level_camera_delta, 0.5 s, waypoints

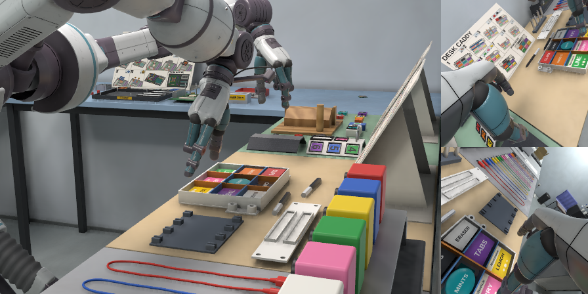R -42 321 1217, -18 98 5, -34 -1 -94, 84, tips 21 -14 152, 21 127 154, 8 54 92. L 135 253 1586, 0 100 0, -56 0 83, 50, tips 21 -10 153, 21 -106 155, 9 -54 93. Base. Camera 406, 0 23 97, 100 2 0

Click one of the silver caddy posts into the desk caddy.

R560459455498472495476t500515502i500480501m500500500 L500499500500500500501t500500500i500500500m500500500 B500500500
